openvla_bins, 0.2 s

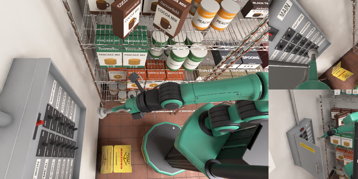R -125 89 567, -85 26 46, 34 -41 85, 40. Camera 1976, 6 -42 -90

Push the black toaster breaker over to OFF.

done
